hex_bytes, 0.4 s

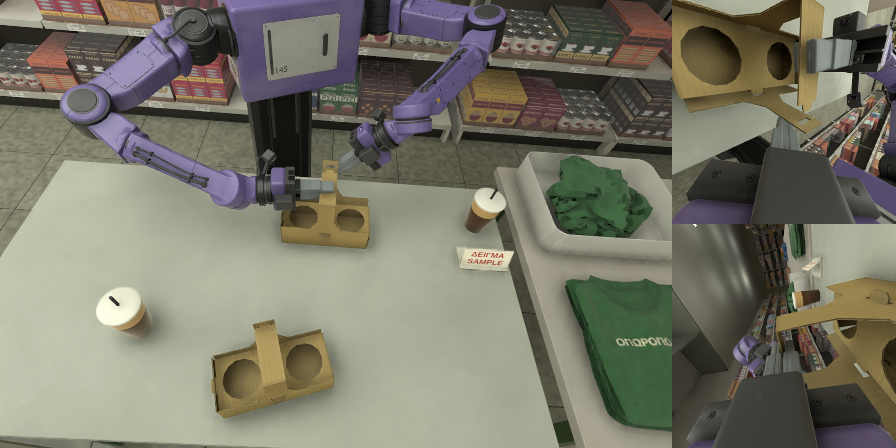R 25 610 534, 100 0 7, 0 100 2, 5. L 49 629 619, -70 71 -6, -70 -68 21, 0. Base. Camera 767, 6 81 58, 100 -7 0

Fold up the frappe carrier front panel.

800800800800800800FFF8187FB7FD800800800FFF800800800
